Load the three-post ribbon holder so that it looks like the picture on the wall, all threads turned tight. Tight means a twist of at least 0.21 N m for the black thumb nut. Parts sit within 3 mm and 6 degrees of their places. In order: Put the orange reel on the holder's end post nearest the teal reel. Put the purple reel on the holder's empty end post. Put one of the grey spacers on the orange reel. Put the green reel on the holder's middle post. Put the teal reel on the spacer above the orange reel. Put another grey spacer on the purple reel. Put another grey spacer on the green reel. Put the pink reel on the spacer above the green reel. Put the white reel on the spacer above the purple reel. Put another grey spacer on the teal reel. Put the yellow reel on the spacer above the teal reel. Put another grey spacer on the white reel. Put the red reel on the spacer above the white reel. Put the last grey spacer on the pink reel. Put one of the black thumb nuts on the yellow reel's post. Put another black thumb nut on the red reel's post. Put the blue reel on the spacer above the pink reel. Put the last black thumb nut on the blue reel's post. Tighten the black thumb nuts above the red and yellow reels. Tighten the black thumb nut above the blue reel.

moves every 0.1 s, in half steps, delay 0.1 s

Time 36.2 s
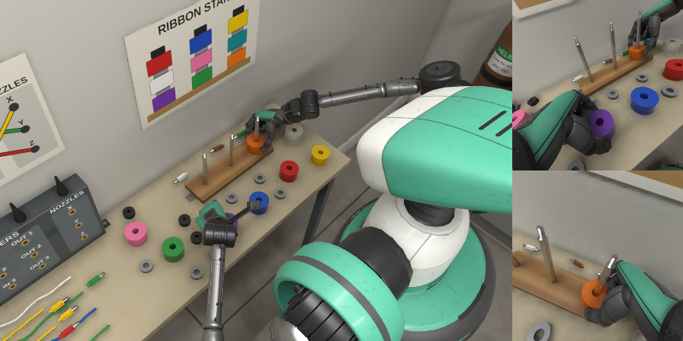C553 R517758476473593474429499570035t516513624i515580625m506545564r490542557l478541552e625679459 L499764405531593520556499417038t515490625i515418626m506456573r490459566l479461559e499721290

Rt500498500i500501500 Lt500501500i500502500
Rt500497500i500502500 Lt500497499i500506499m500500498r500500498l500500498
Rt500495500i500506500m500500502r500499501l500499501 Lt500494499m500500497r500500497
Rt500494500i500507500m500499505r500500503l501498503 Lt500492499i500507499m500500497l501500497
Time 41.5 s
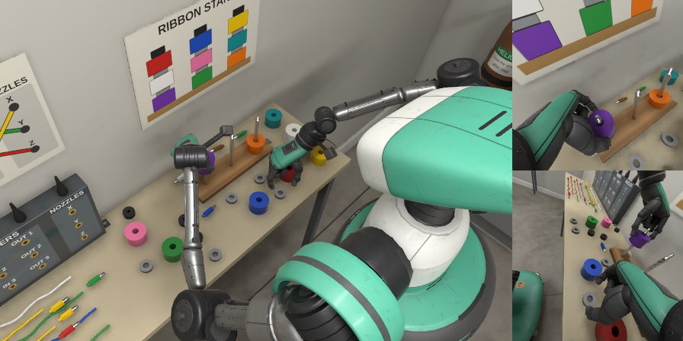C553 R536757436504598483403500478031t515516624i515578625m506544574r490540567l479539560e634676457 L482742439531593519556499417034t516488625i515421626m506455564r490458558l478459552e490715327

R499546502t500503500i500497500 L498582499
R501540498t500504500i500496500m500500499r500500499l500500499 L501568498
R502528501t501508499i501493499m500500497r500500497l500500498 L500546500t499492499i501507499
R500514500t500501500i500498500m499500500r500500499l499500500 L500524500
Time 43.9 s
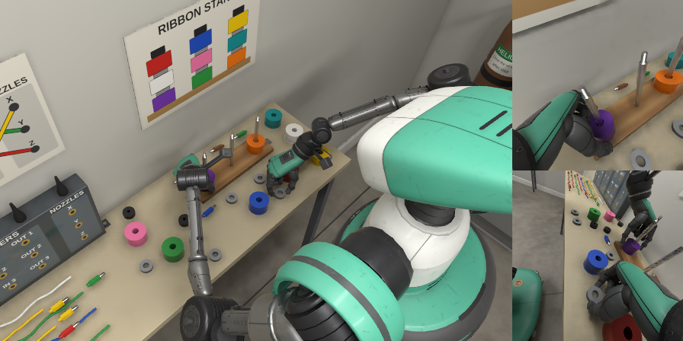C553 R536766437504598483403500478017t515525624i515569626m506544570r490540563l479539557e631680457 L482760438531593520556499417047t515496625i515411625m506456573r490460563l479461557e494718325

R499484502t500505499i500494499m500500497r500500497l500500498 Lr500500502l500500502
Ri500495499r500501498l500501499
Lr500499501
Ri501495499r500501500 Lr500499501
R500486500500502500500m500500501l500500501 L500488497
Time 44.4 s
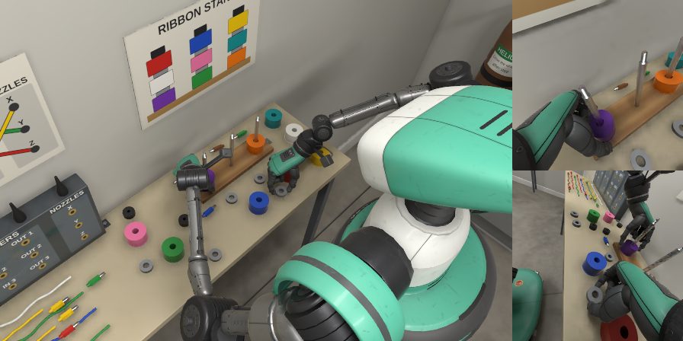C553 R536764437504598483403500478017t515524624i514569626m507544567r490541559l479541554e631678457 L482760438531593520556499417047t515496625i515411625m506456574r490460565l479461559e494718325

R500462500500504500500 L498468493500498500500
R500436503500508500500 L493456479t500501500i500499500
R499416504500510500500 L488456457500496500500
R497408513500512500500 L480468431500492500500
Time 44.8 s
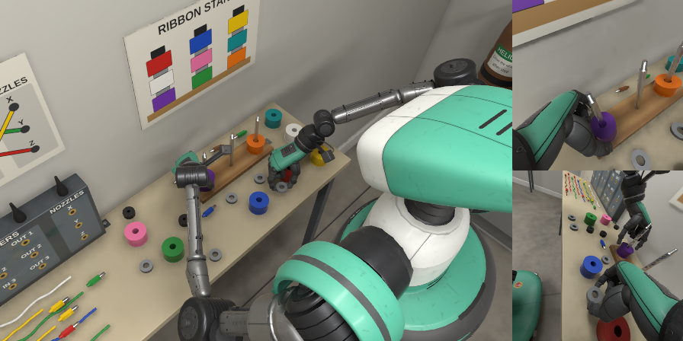C553 R536757437504598483402500481017t515524624i515569626m507544568r490541560l479541555e634676457 L481754437530593520557499418047t515496625i515411625m506456574r490460566l479461559e493718323

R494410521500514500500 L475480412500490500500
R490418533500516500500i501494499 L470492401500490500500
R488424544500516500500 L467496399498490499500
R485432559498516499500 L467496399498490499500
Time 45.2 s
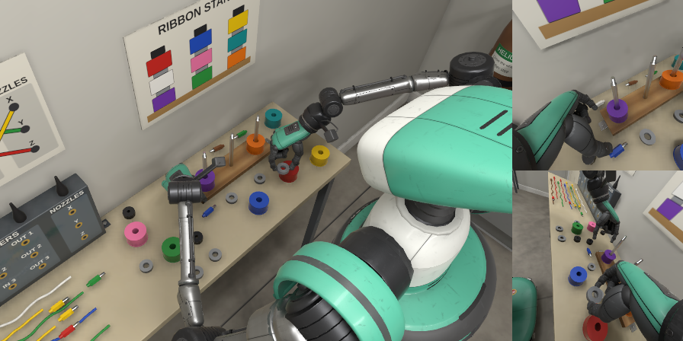C553 R535739441501599483400500490017t515524624i515569626m507544568r490541560l479541555e639670457 L476750421528593522562500422048t515496625i515410625m506456574r490460566l479461559e491718307

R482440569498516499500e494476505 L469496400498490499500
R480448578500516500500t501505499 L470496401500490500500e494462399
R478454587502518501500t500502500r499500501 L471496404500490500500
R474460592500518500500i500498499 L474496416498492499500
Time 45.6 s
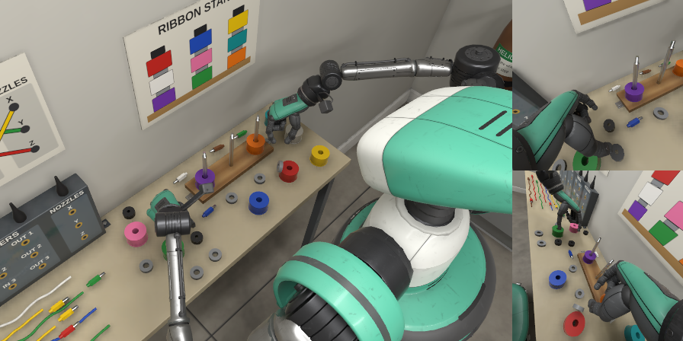C553 R531725457499598482400500504010t515529623i516564625m507544568r490541560l479541555e638665458 L468748398526593525568500427048t515496625i515410625m506456574r490460566l479461559e490710282

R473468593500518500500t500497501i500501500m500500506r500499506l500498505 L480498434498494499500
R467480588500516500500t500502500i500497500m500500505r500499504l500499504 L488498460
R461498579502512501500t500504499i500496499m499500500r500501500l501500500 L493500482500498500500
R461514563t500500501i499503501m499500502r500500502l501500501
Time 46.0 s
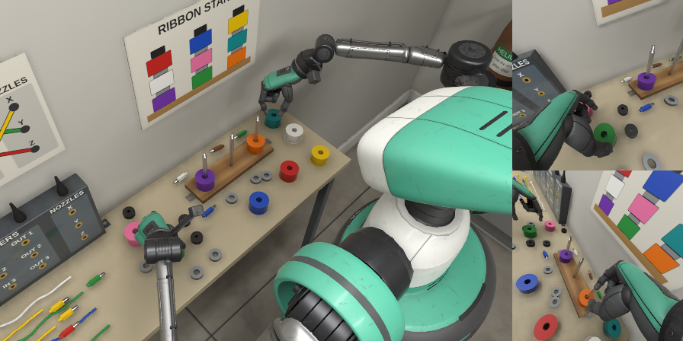C553 R525719473497598482401500514011t515528624i516563625m507543572r490540564l478539558e632665459 L465748386525593525571500430048t515496625i515410625m506456574r490460566l479461559e490705274

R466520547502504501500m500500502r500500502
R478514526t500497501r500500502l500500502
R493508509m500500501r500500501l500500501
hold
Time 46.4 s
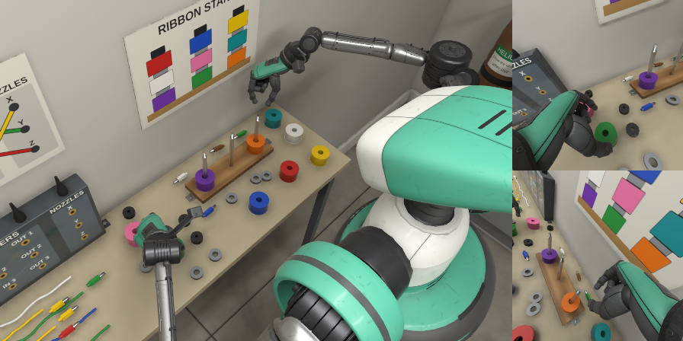C553 R519722483496598482402499518012t515528625i515566626m506544574r490540566l479539559e623667461 L465748386525593526572500430048t515496625i515410625m506456574r490460566l479461559e490704273

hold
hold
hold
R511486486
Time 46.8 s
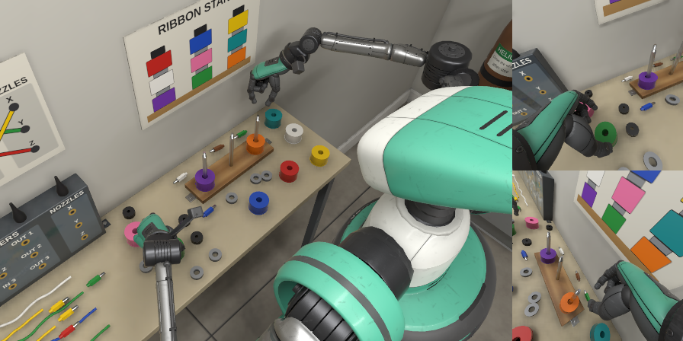C553 R519722483496598482402499518012t515528624i515566626m506543574r490540566l479539560e623667461 L465748386525593526572500430048t515496625i515410625m506456574r490460566l479461559e490704273

R525474468500504500500t500498500i500502500
R534474450500510500500t500492500i500508500 L500500500
R533486435500514500500t500488500i500512500
R523510424500522500500
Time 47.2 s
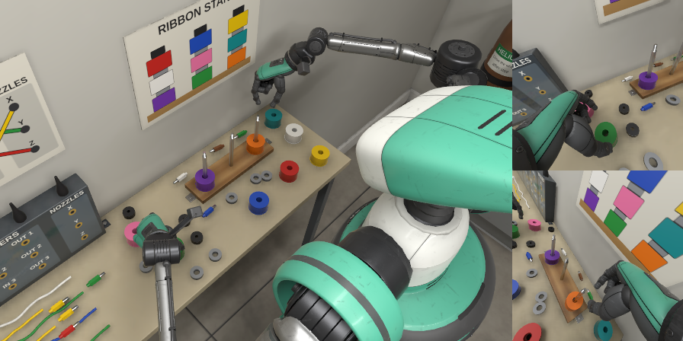C553 R522719478495598483402499521016t515525625i515569626m506543574r490540566l479539560e630665460 L465748386525593525572500430048t515496625i515410625m506456574r490460566l479461559e490704273

R514534420498530499500
R507556422498534499500
R504566427498536499500
R501576440500536500500
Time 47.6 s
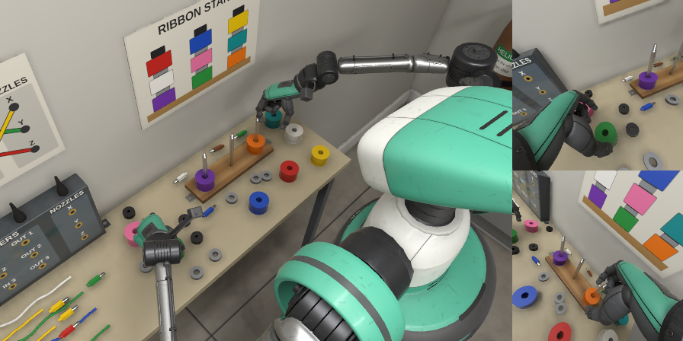C553 R526725462492598484408499539030t515516624i515578626m506543574r490540566l479539560e637666458 L465748386525593526572500430048t515496625i515410625m506456574r490460566l479461559e490704273

R501584453500534500500 L500498500
R500590470500532500500e475534503
R501590483500530500500e470536502
R501578493500524500500
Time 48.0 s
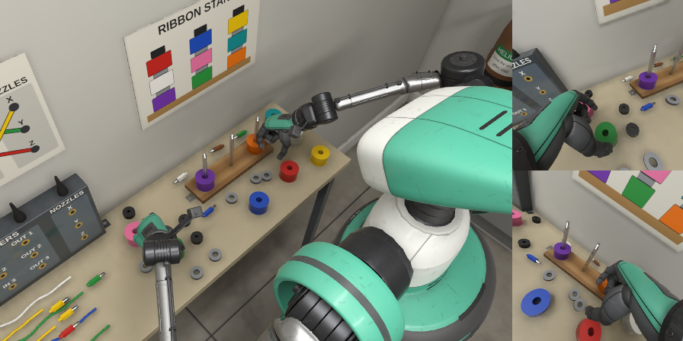C553 R526742452489598486420500560030t515516624i515578626m506543574r490540566l479539560e633672458 L465748386525593526572500430048t515496625i515410625m506456574r490460566l479461559e490704273

R502560497500518500500
R500530500502510501500
R500510500
hold
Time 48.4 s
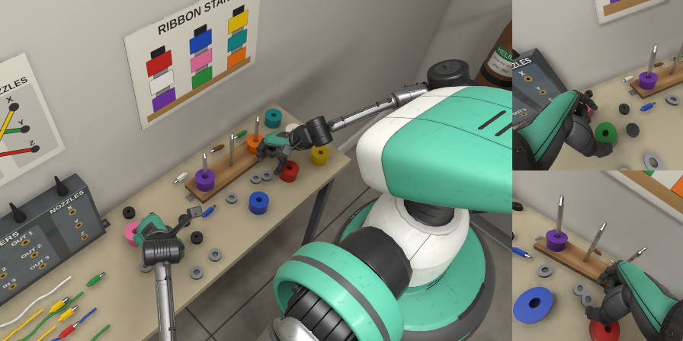C553 R526754451487598487429499570030t515516624i515578626m506543574r490540566l479539560e629678458 L464748386525593525572500430048t515496625i515410625m506456574r490460566l479461559e490704273

hold
hold
R500520503498500499500
R500538503
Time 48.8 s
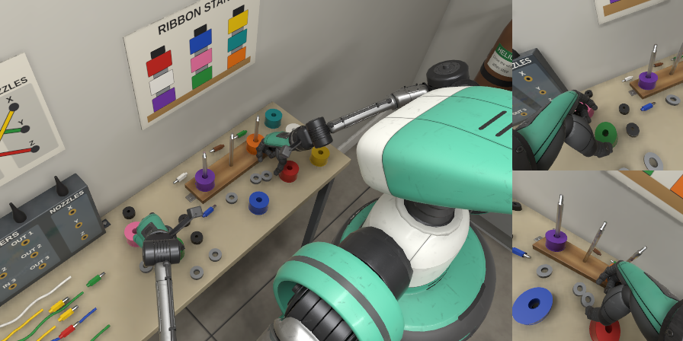C553 R526755452487598488429499570030t515516624i515578626m506543574r490540566l479539560e629678458 L464748386525593526572500430048t515496625i515410625m506456574r490460566l479461559e490704273

R499550502
R497546500t500503500i500497500
R500540500500500500500t500506499i500495499r500500499l500500499
R500528500t500503500i500498500r500500499l500500499
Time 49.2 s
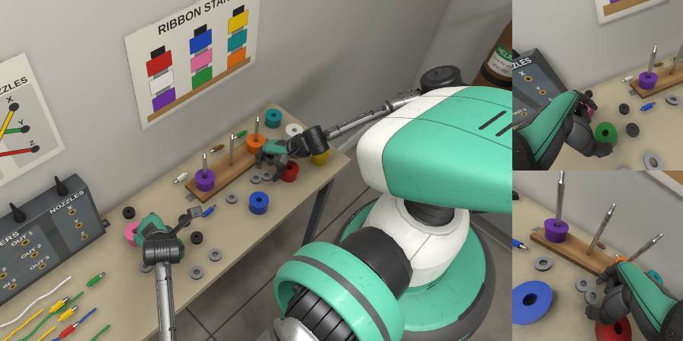C553 R526764452487598487429500570028t515517624i515577626m506543574r490540566l479539560e627682457 L464748386525593525572500430048t515496625i515410625m506456574r490460566l479461559e490704273

R500514500t500504500i500497500
Rt500499500i500501500r500500501l500500501
Rt500499500i500501500r500500501l500500501
hold
Rt500502500i500498500
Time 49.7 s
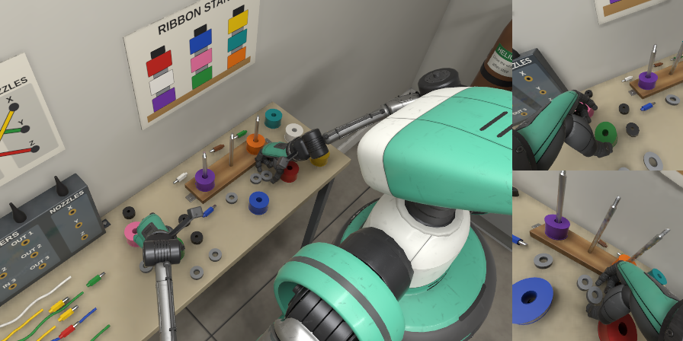C553 R526766452487598487429500570024t515520624i515574625m506543574r490540566l478539560e626684457 L465748386525593526572500430048t515496625i515410625m506456574r490460566l479461559e490704273

R503506500t500504500i500496500
hold
Ri500496500
Rt500504500i500496500
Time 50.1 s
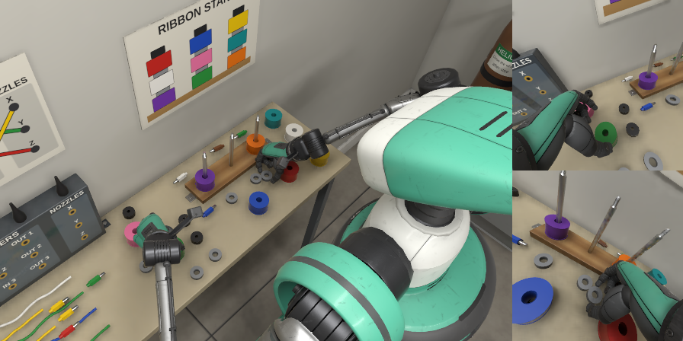C553 R526766452487598487429500570022t515520624i515572625m506543574r490540566l478539560e626684457 L465748386525593526572500430048t515496625i515410625m506456574r490460566l479461559e490704273

Rt500504500i500496500
Rt500504500i500495500
Rt500505500i500495500
Rt500505500
Rt500501500i500498500
Rt500506499i500494499m500500499r500500499l501500498
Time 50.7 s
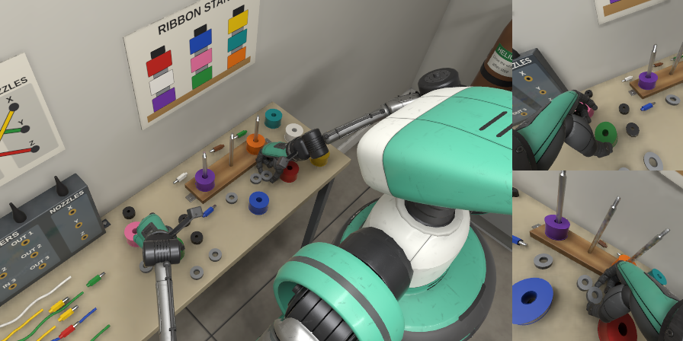C553 R526766452487598487429499570019t515523625i515570626m506543574r490540566l478539560e626684457 L465748386525593526572500430048t515496625i515410625m506456574r490460566l479461559e490704273

Rt500508498i501492498m500500497r500500497
R503506500t500509498i501491498l501500497
R503494500m500500497r500500497
R502484501m500500497r500500497l501500497e502486504
R499482502
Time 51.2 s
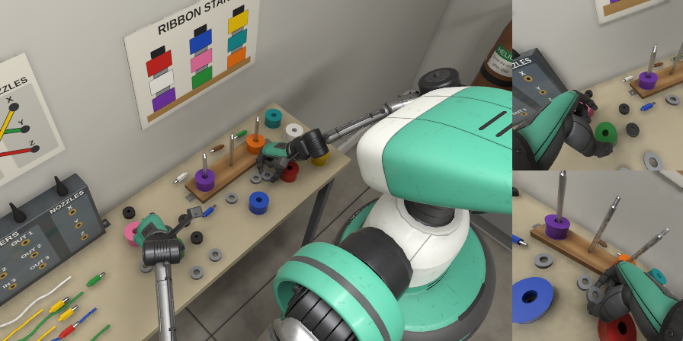C553 R526766452487598487429500570017t515524624i515568625m506543570r490540563l479539557e626684457 L464748386525593526572500430048t515496625i515410625m506456574r490460566l479461559e490704273

Rt501505499i501494499m500500497r500500497l500500498
Ri500495499r500501498l500501499
hold
R500496500l500501500
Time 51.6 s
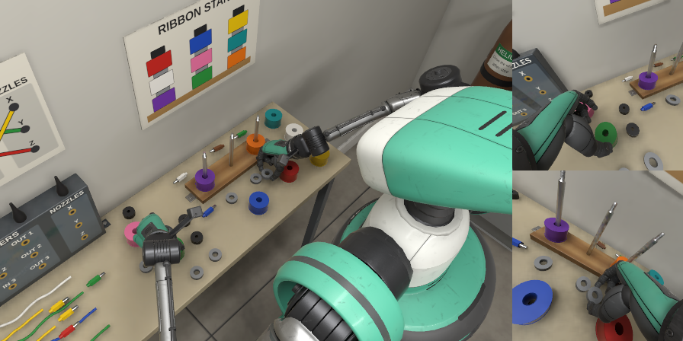C553 R526764452487598487429500570017t515524624i515568625m506543567r490540560l479540554e626682458 L464748386525593526572500430048t515496625i515410625m506456574r490460566l479461559e490704273

R500476500500494500500m500500501r499501501
R500448500500488500500
R499420502500482500500
R500404500500478500500
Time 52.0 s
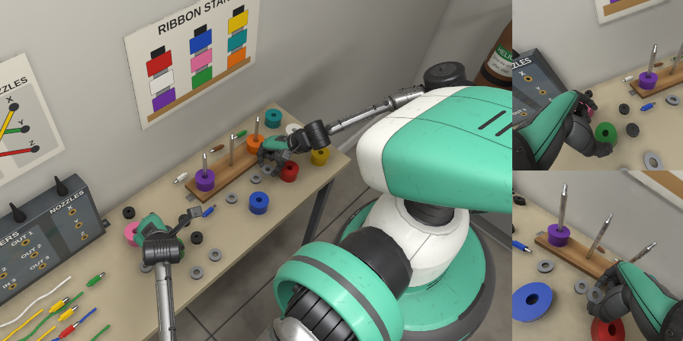C553 R526757452488598487425500566017t515524624i515568625m506543568r490541560l479540554e628680458 L464748386525593526572500430048t515496625i515410625m506456574r490460566l479461559e490704273

R499396502500474500500
R499396504500474500500e524450501
R499404517498474499500t500506499i501494499e520452500
R498414532498472499500i501493499m500501500r500500499
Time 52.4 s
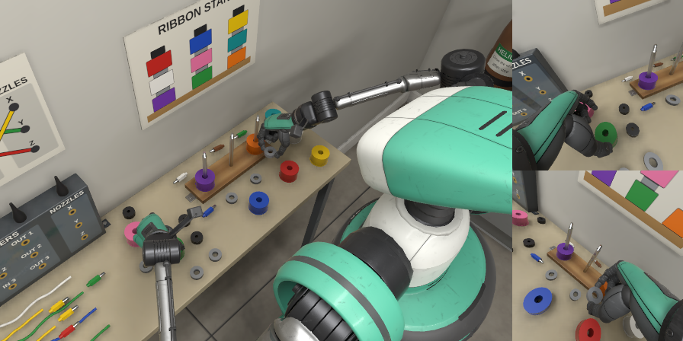C553 R526736453490598485415499552017t515524624i515568625m506543568r490541561l479540555e634670458 L465748386525593526572500430048t515496625i515410625m506456574r490460566l479461559e490704273

R498426552500470500500t500507499m500501499l500500499
R497438569499468502500t500508499i501492498m500501498r500501498
R493454584499470502500t500507499
R489468590500470500500t501508499l501500499
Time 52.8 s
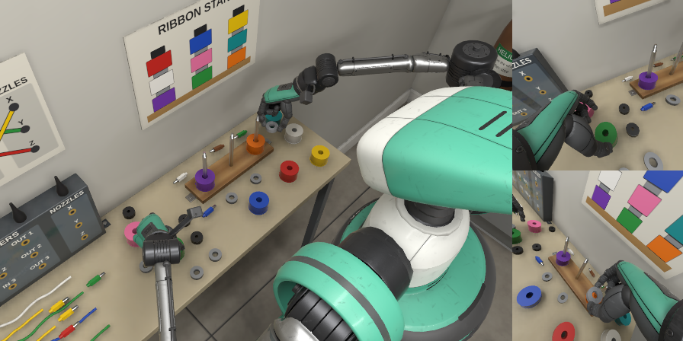C553 R526722464494598483406499533018t515524624i515568625m506544566r490542559l478540554e636664458 L465748386525593526572500430048t515496625i515410625m506456574r490460566l479461559e490704273

R479490585500476500500m500500499r500500499
R471506574500482500500l500501499
R468518554m500500499
R473518538502496501500
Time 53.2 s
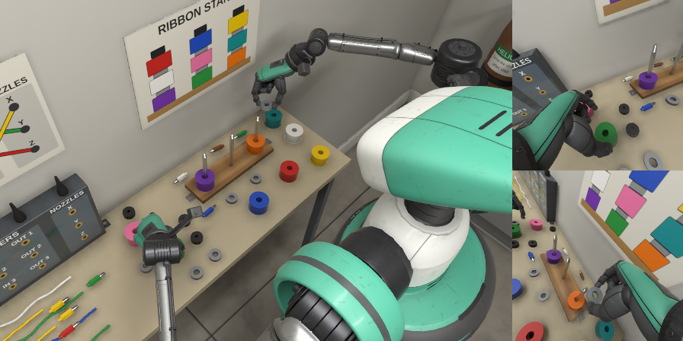C553 R521720480496598482402500518018t515524625i515568625m506544565r490542558l478541553e628665460 L464748386525593525572500430048t515496625i515410625m506456574r490460566l479461559e490704273

R485512519
hold
R500500500t500507499i501494499
Rt500505499i500495499m500500501
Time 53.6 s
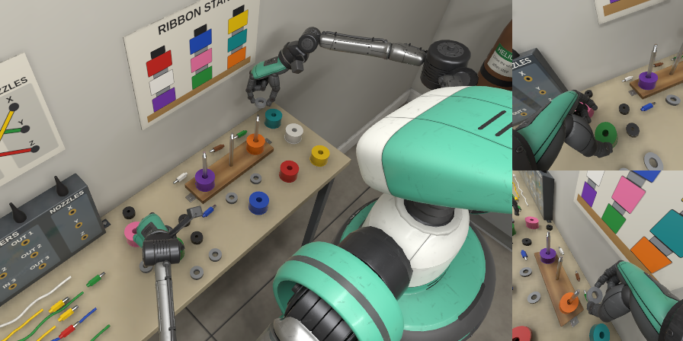C553 R518723484496598482402499517018t515524625i515568625m506544565r490542558l478541552e623667461 L464748386525593526572500430048t515496625i515410625m506456574r490460566l479461559e490704273

Rm500500502r500500501l501499501
Rr500500502l501499502
Ri501495499m500500502
hold
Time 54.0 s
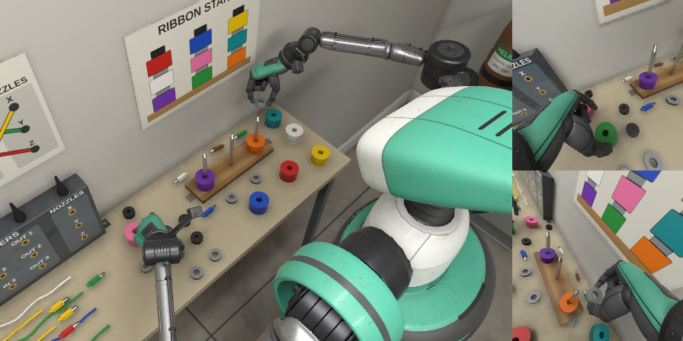C553 R518723484496598483402499518018t515523625i515568625m506544567r490542560l479540554e623667461 L464748386525593526572500430048t515496625i515410625m506456574r490460566l479461559e490704273

R501498496
R497500478
R492504461e506490499
R490510457
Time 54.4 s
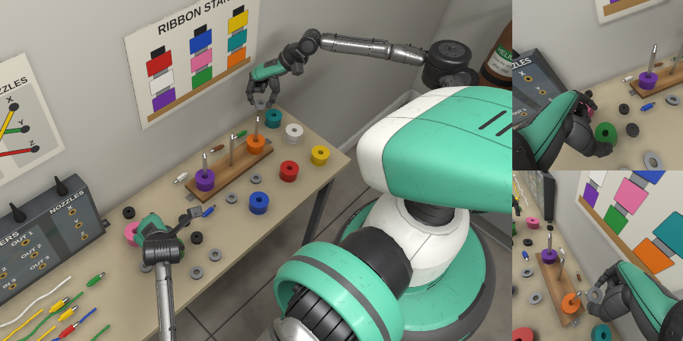C553 R518723481496598483402499518018t515523625i515568625m506544567r490542560l479540554e623667461 L465748386525593525572500430048t515496625i515410625m506456574r490460566l479461559e490704273

R493516467
R496526482
R499532494
R500536500
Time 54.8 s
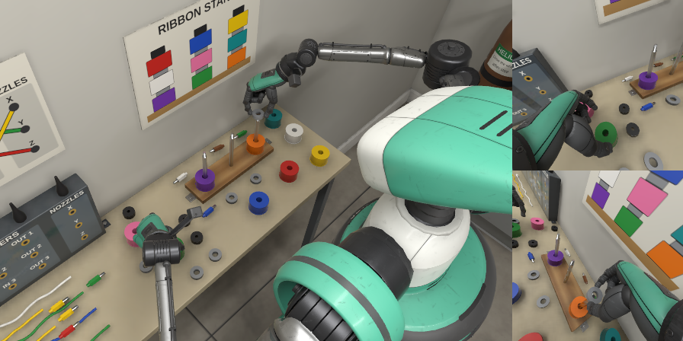C553 R517727475496598483402499518018t515523625i515568625m506544567r490542560l479540554e623666461 L464748386525593526572500430048t515496625i515410625m506456574r490460566l479461559e490704273

R500538500497500500500 L500504500
R502552501490500503500 L502522497498502499500
R502566504482500504500 L504546495
R500576503479500504500 L504560495
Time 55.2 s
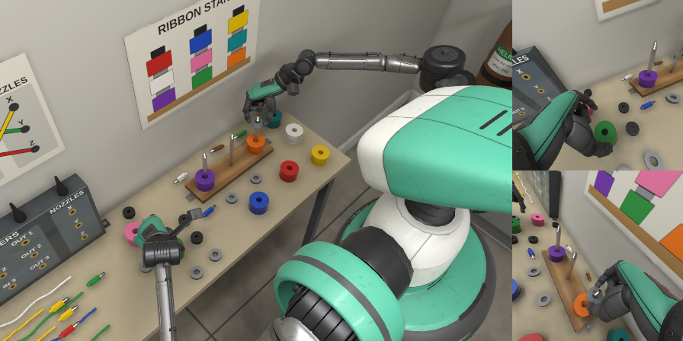C553 R517736476495598478402499518018t515523625i515568625m506544567r490542560l479540554e622670460 L465751385526593525571499429048t515496625i515410625m506456574r490460566l479461559e490705274

R500576503480500502500 L502562497t500499500i500502500
R502564501488500503500 L501552498t500497500i500504500
R500544500t501506499e488518496 L500538497
R500522500t501507499i501494499 L500520497t500497500
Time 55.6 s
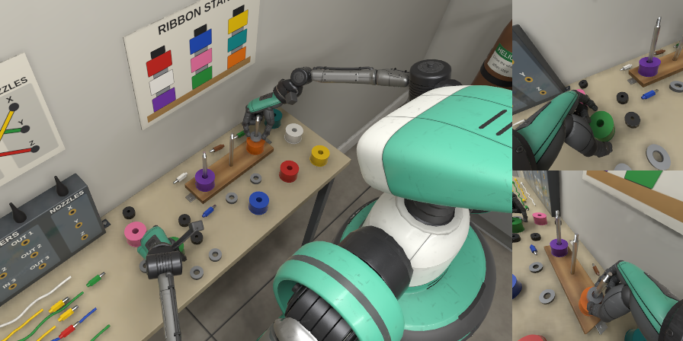C553 R517751476493594467401499517018t515523625i515568625m506544567r490542560l479540554e617680459 L465763385526593525571499429044t515494625i515414625m506456574r490460566l479461559e493709274

R500506500t501505499i501495499 Lt501497500i501504500r500500499
Ri500495499 L500500500t501500500i501500500r499500500
Rt500504499i500496499 Lt500499500i500503500
Rt500501500i500499500 Lt500494500i500507500m500500497r500500498l500499498
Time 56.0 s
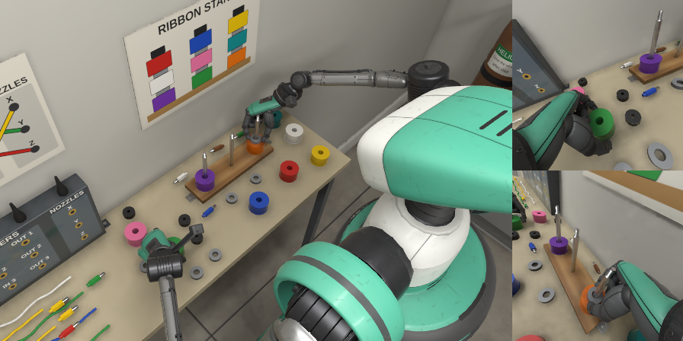C553 R517752476493594467402499517018t515524624i515568625m506544567r490542560l479540554e617680459 L465764385526593525571499429042t515492625i515416625m506456574r490460566l478461559e494709274

Rt500499500i500501500 Lt500497500i500505500m500500501r500500501l500500501
Rt500499500i500501500 Lt500497500i500505500m500500501
Rt500498500i500502500 Lt500500499i500502500r500500501
Rt500498500i500502500 Lt500495499i500506499m500500499r500500498l501500499
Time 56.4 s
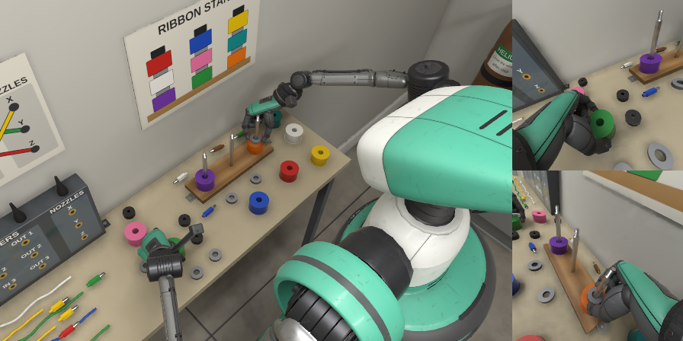C553 R517752476493594467402499517020t515522625i515570626m506544567r490542560l479540554e617680459 L465764385526593525571499429036t515489625i515421626m506456574r490460566l478461560e494709274

Rt500495500i500506500m500500501r500500501l500500501 Lt500493499i500507499m500500497r500500497l501500497
Rt500494500i500507500m500499504r500499503l500500502 Lt500491500i500508499r500500497
Rm500499505r500498503 Lm500500497r500500497l501500497
Rt500498500m500500504r500498503l500500502 Lm500500497r500500497
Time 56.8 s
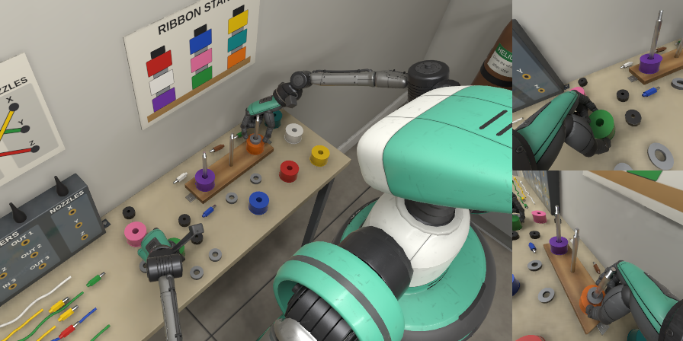C553 R517752476493594467402499517028t515517625i515577626m506544570r490541562l478540556e617680459 L465764385526593525571499429034t515489624i515422625m506456571r490460563l479461557e494709274

Rm500500503r500500502 Lm500500497r500500497l501499498
Rr500500502l500500502 Lm500500497r500500497l500499498
Rr500500502
Lm500500497r500499498l500499498
Rl501499501
hold
